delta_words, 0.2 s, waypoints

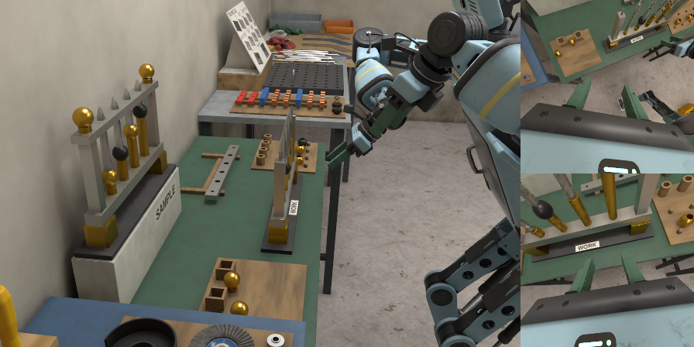R 212 590 1305, -70 71 9, 13 0 99, 48. L 240 324 880, -37 86 34, 68 -1 73, 56. Base. Camera 718, 0 44 90, 100 0 0

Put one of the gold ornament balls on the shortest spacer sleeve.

R right 7 down 8 away 53 tipaway 0 open 3 L up 1 tipaway 0 B500500500
